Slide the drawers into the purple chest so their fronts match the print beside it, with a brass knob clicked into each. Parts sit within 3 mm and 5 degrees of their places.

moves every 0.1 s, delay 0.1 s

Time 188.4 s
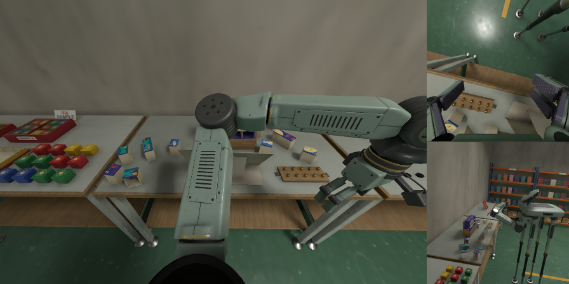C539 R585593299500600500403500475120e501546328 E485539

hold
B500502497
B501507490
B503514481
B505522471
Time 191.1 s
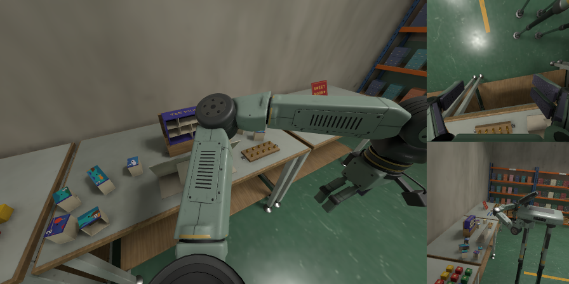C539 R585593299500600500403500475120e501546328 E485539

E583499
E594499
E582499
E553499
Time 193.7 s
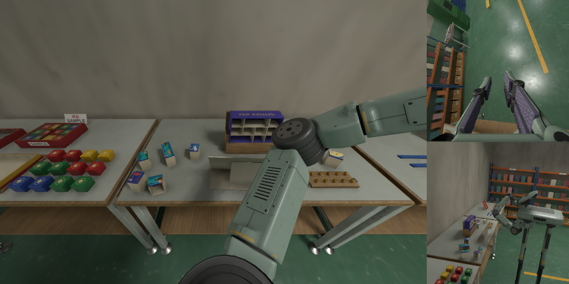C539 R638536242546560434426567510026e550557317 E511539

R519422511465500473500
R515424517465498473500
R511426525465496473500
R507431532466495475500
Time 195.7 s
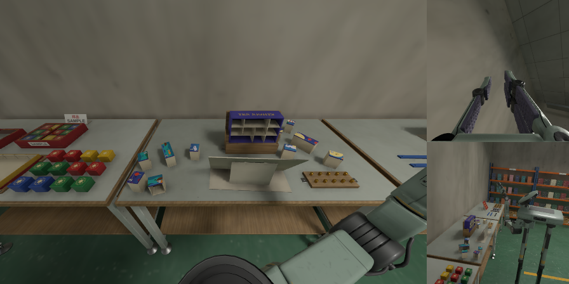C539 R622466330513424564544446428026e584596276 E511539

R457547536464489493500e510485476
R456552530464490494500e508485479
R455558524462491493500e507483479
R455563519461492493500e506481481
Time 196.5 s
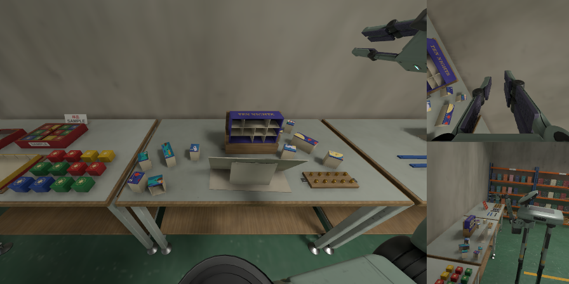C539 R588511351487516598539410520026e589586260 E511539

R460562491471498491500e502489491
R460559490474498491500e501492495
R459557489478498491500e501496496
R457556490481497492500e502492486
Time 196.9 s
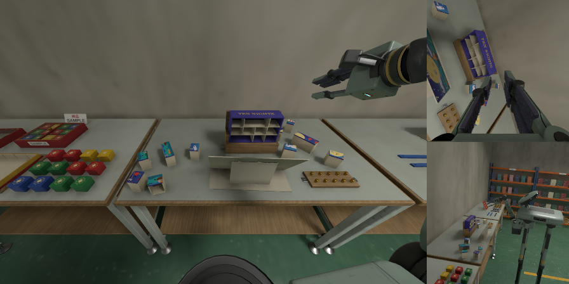C539 R571536348489556582528422556026e590581256 E511539

R459555489483497492500e502493486
R460553487485497492500e501494490
R464550487487496492500e501493488
R469545487489496493500e500489488
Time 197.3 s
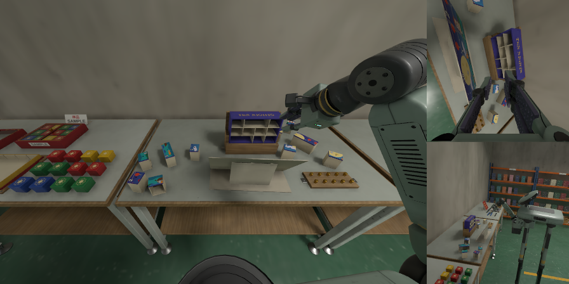C539 R554561344494575566518435574026e591581251 E511539

R475538487491497494500e500494494
R478533488492497494500e500499502
R483529490493498495500e500500503
R486524492494498496500
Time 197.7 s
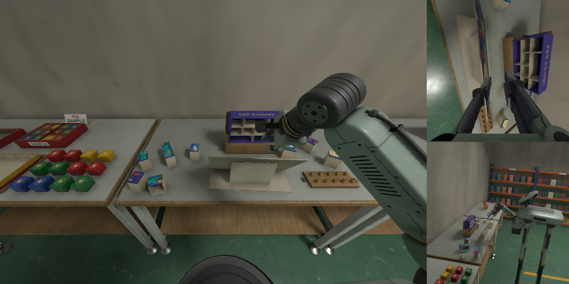C539 R543576339500583555508445583026e591578248 E511539

R491514494496498497500
R494509496
R498504498
hold
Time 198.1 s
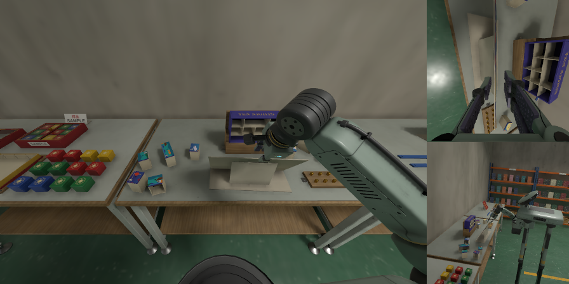C539 R539584336502586550504450586026e591578249 E511539

hold
hold
R500506499
R500512499499500500500
R500518504
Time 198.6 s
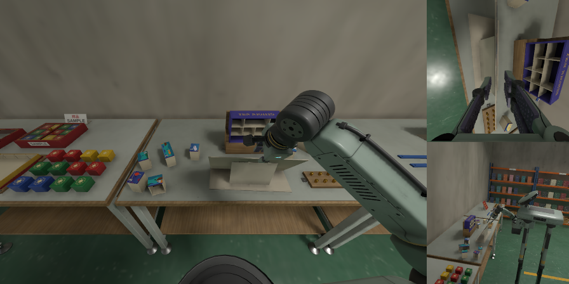C539 R539585336502586550504450586026e591579249 E511539

R500521509
R500519511
R500515509
R500509506
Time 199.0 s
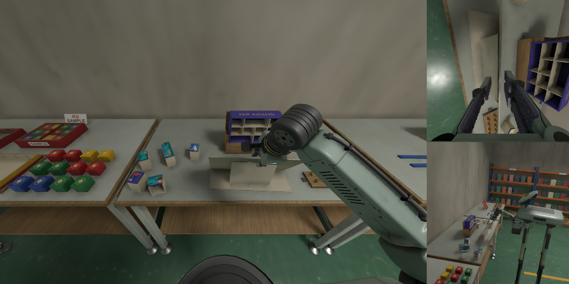C539 R539593338502587549504451587026e591583250 E511539

R500506503
hold
hold
hold
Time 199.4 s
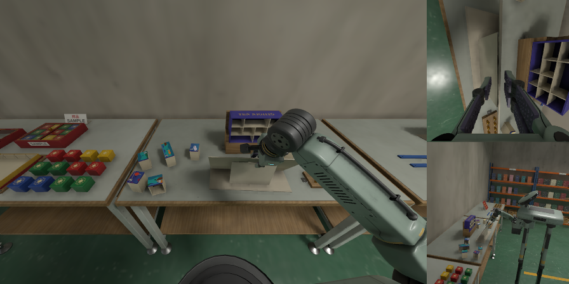C539 R539595340502587550504450587026e591585251 E511539

R500500500500500500474
hold
hold
hold
hold
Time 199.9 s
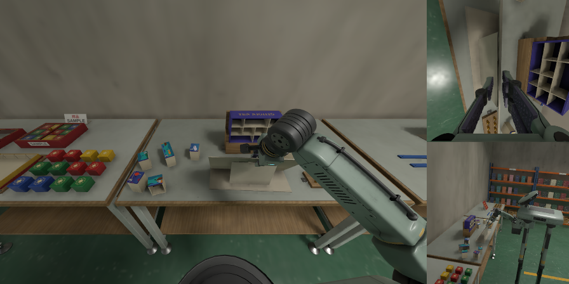C539 R539595340502587550504450587014e591585251 E511539

hold
hold
hold
hold
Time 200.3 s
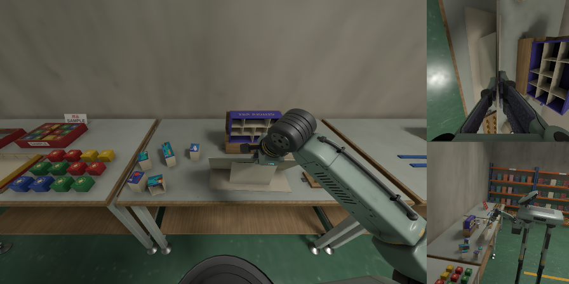C539 R539595340502587550504450587003e591585251 E511539

hold
R500497499e500495499
R500492499e501491498
R500486500
R500483501
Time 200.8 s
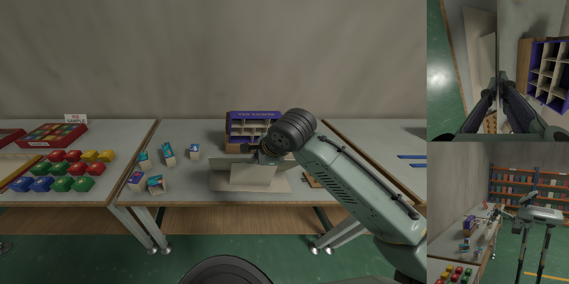C539 R539594340502587549504451587003e591584250 E511539

R500484500
R500488500
R500493500
R500497500501500500500
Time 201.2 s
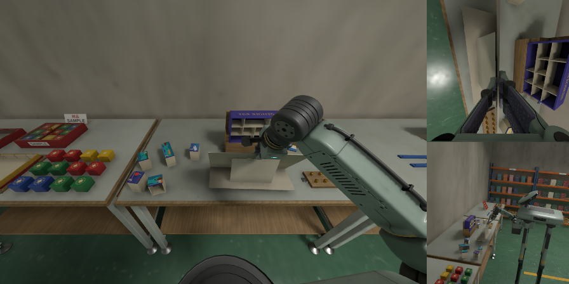C539 R539588340502587549504451587003e591579252 E511539

hold
hold
R499492500
R498483500
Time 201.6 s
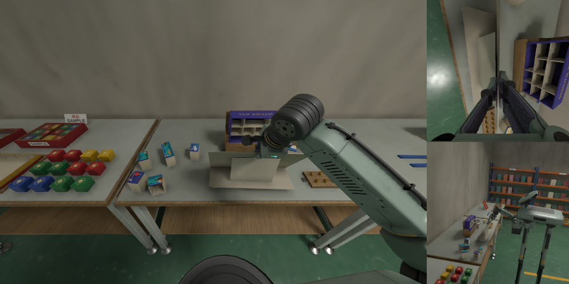C539 R539588340502587550504450587003e591579252 E511539

R494469500e498474506
R488460501e495455503
R481454502e492448505
R475454503e489453513
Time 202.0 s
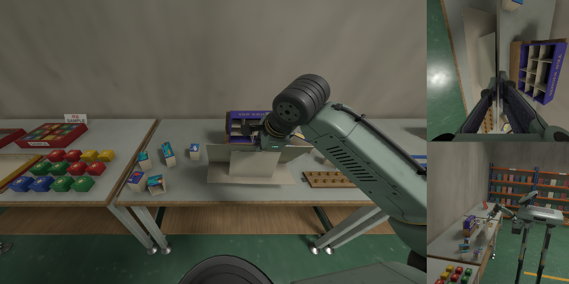C539 R536577340502587549504451587003e590569254 E511539

R471458504e486461521
R468459506e484462523
R465462507e481463524
R463466508e479465524
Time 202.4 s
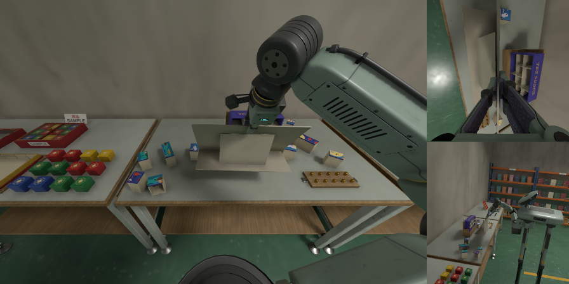C539 R523557342502587549504451587003e582546264 E511539

R460470510e477471530
R458473511e474473532
R455479514
R454486516
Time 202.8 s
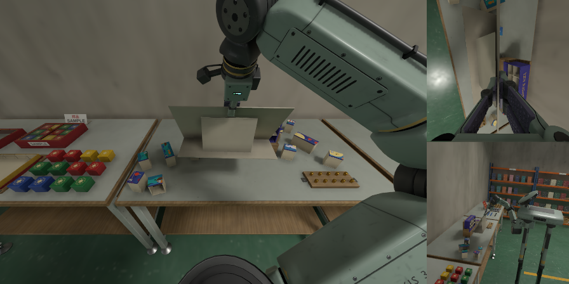C539 R509546346502587549504451587003e574537274 E511539

R454495518e470483531
R454503519e471495539
R456512520e473505542
R459520521e475507538
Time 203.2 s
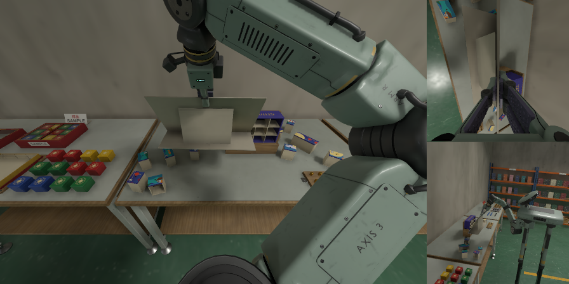C539 R490544353503587549504451587003e561530288 E511539

R463526521e477515538
R467531520e480517534
R470535520
R472537520
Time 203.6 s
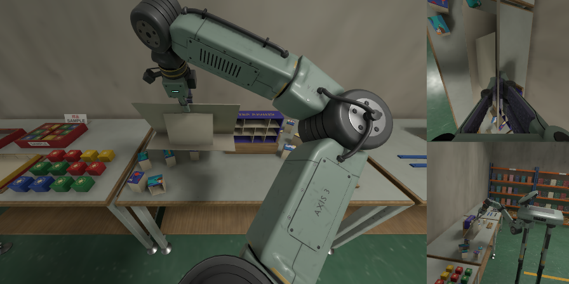C539 R474554362503587549504451587003e551535303 E511539

R476533519e483521525
R480528518e484524525
R485519514
R490509509501500500500
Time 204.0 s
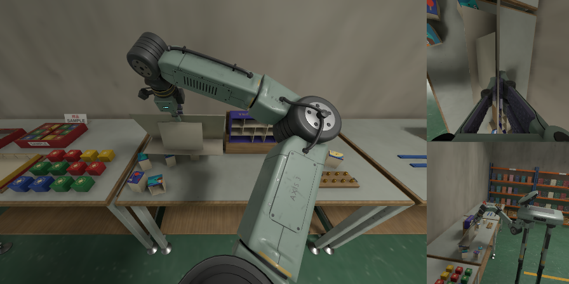C539 R464568370502587549504451587003e544542314 E511539

hold
hold
hold
R500499500
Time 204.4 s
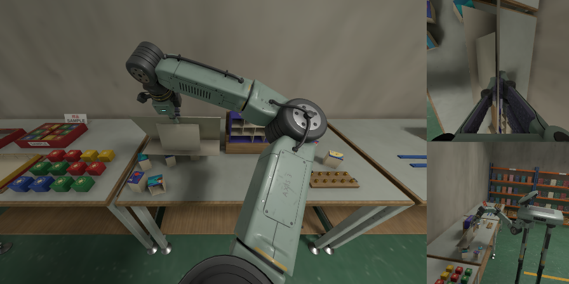C539 R461570373502587550504450587003e542544316 E511539

R500499501
R499496506
R499490513
R498478521
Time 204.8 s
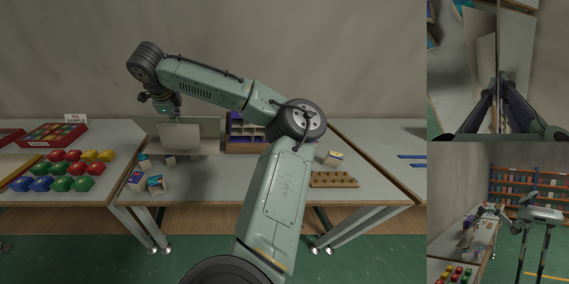C539 R461570375502587550504450587003e540543317 E511539

R497468527
R496463531
R496466536e473486504
R495478542e472492506
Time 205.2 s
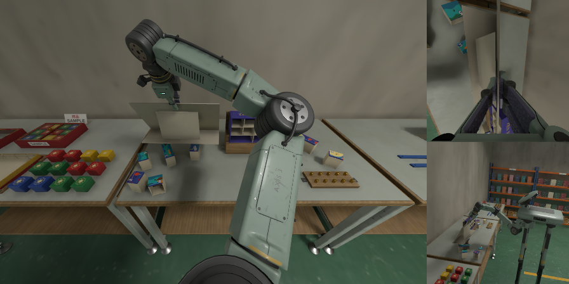C539 R460559384502587549504451587003e534540318 E511539

R495493545e472506513
R495512546e475520518
R495527543
R496536538
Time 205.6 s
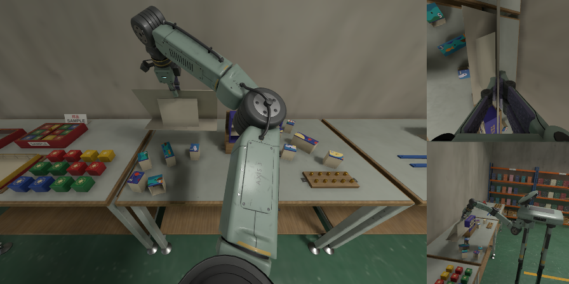C539 R458555402502587549504451587003e522541323 E511539

R497538533
R497542529
R497543526e494521509
R498542520e498520507
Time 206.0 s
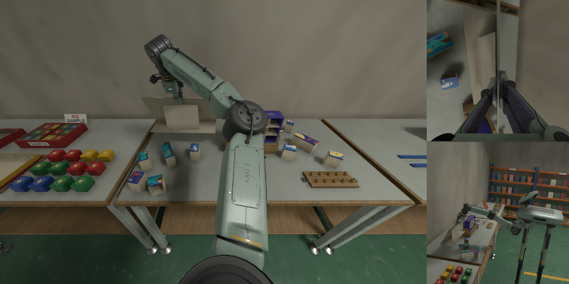C539 R456573418502587550504450587003e516553329 E511539

R499537514e501518505
R499528506e504513503
R500517502e504509502
R500507500e502503501
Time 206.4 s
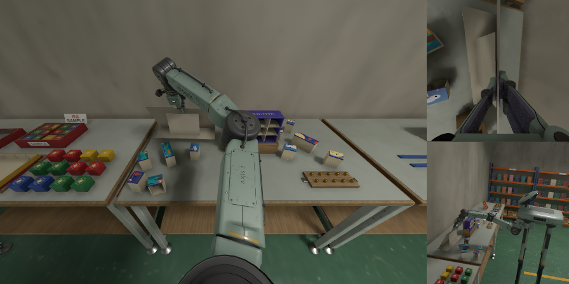C539 R456587423502587550504450587003e517559331 E511539

Re501502500
hold
hold
R500504499
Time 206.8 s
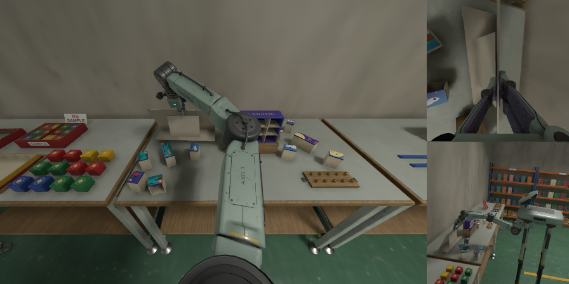C539 R456588423502587550504450587003e517559331 E511539

R500510499
R500513500
R500511500
R500508500
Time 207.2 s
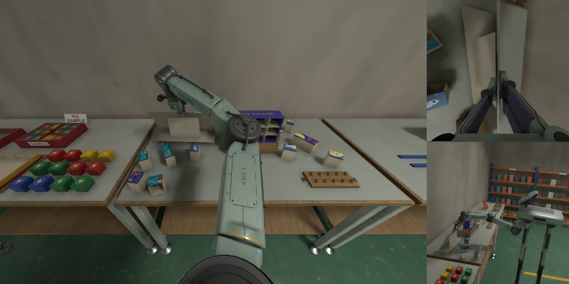C539 R456592423502587550504450587003e518561331 E511539

R500507499
R500505500
R500503500
hold
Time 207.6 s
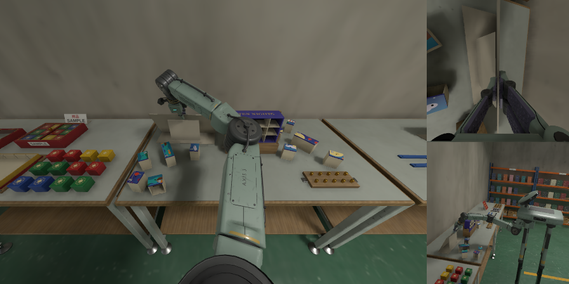C539 R456595423502587550504450586003e518563332 E511539

hold
hold
R500501500499500500520
hold
hold
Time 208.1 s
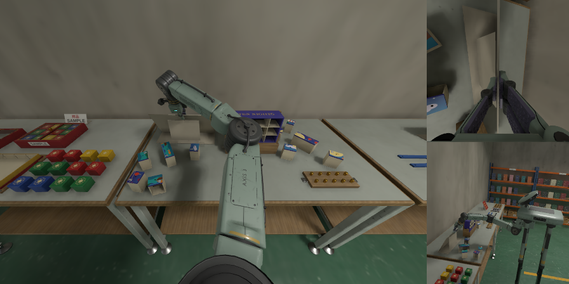C539 R456595423502587550504450587003e518563332 E511539

hold
hold
hold
hold
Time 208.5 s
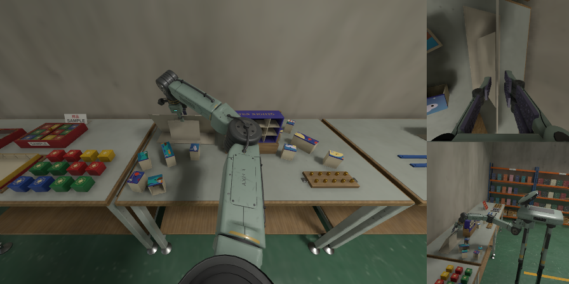C539 R456595423502587549504451587026e518563332 E511539

hold
R500492495
R500483490
R499474485e505483495
R501472482
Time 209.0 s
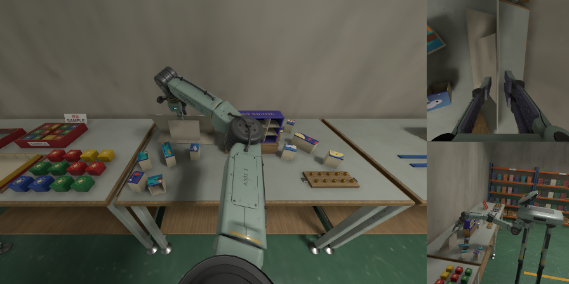C539 R456591420502587549504450587026e519562331 E511539

R514479477500499499500
R530491471499499499500
R548505467497498499500e554503482
R558513466495497499500e561508476
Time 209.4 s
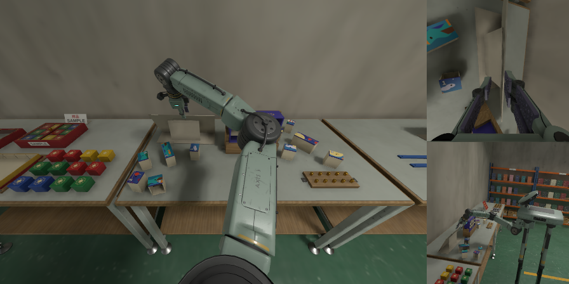C539 R463584410502587550503450587026e528557328 E511539

R565518466494496498500e561512472
R565520468493495498500e556515470
R566521469492495498500e552516467
R566520470492495498500e547516465
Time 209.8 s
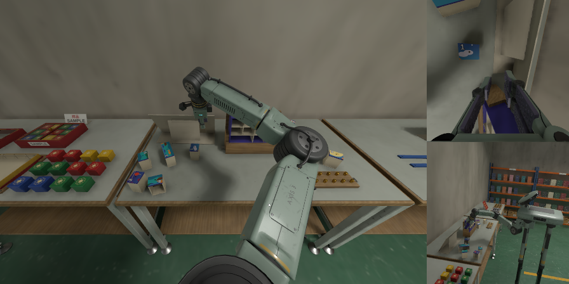C539 R489591396502590543496457590026e552562317 E511539

R568520471492495498500e543517463
R568519472492495498500e539516461
R570518473491495498500e536514458
R569517473491495498500e530512460
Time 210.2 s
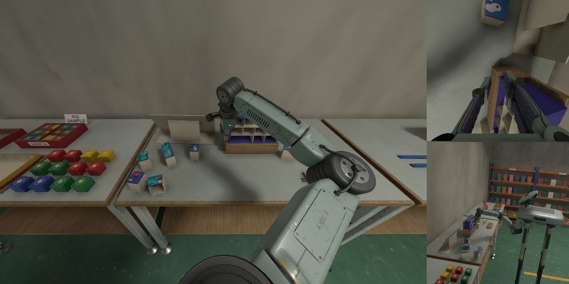C539 R516599384501594534489466593026e570569301 E511539

R569517474492495498500e526512461
R568516475492495499500e522512463
R568514477492495499500e518511466
R571514477492495499500e515509468
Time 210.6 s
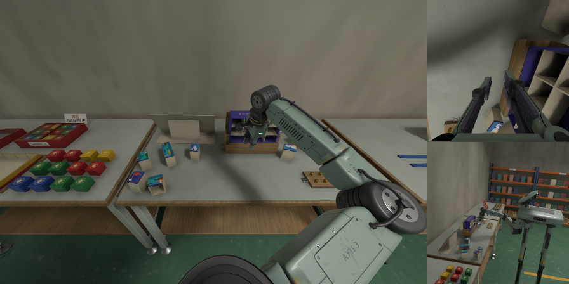C539 R544605374500597523481477595026e581574285 E511539

R570513478493495499500e512506470
R570513479493495499500e509502475
R571511480493495499500e507501480
R570510481493495499500e504499488
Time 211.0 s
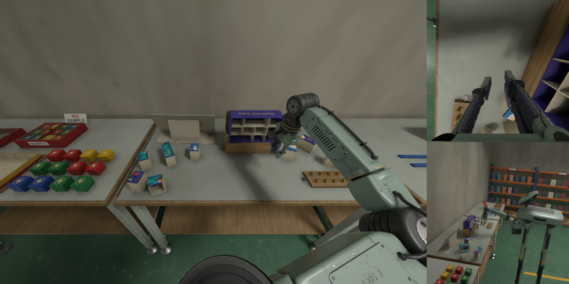C539 R573610364500599514474487596026e587576272 E511539

R570511482493495499500e503498492
R569512485493495499500e500497498
R565512488494495499500e499496504
R554514491496495498500e498500507
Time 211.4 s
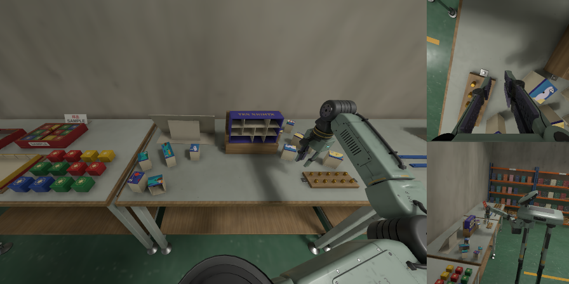C539 R604616356499600503466497594026e588576269 E511539

R537514495497496498500e498501507
R519513499
R507507501
R501504501
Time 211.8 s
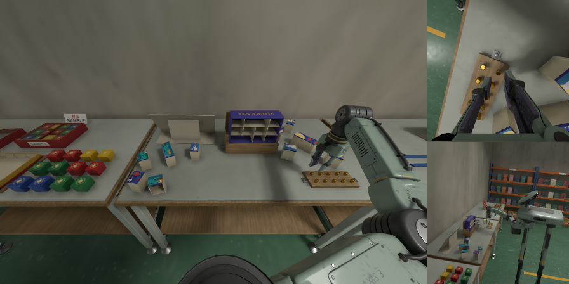C539 R615620355500600500463500593026e587577271 E511539

hold
hold
hold
hold
R497506499
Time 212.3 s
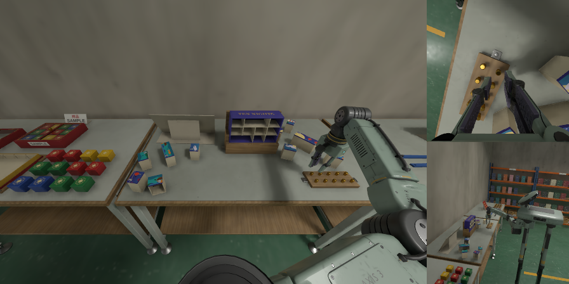C539 R615621355500600500463500593026e587577271 E511539

R495512499
R496517499
R499517500
R500516500
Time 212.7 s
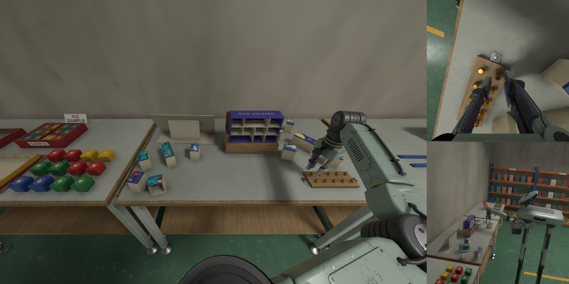C539 R613626355500600500463500593026e587580269 E511539

R500513500
R500509499
hold
R500502500
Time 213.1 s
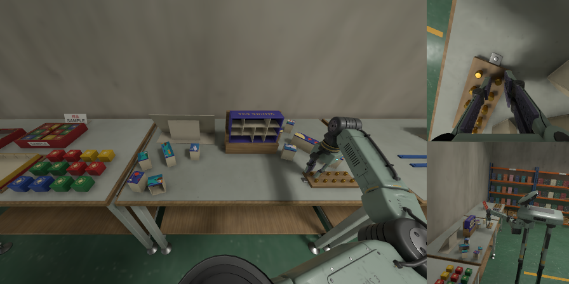C539 R613630354500600500463500593026e588583269 E511539

R500500501
R500500501500500500474
hold
hold
